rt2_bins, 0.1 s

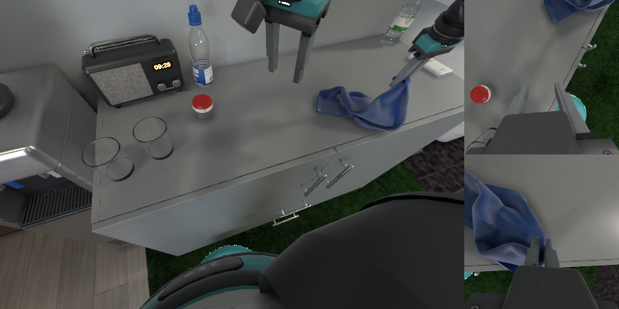R 354 -628 957, 11 -11 -99, -7 -99 11, 7. L 341 -220 1093, 15 -25 -96, -85 -53 0, 42. Camera 75 -23 1298, 51 -18 -84, -33 -94 0

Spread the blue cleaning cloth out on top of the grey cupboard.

0 128 128 121 128 128 130 236 128 128 128 128 128 128 121
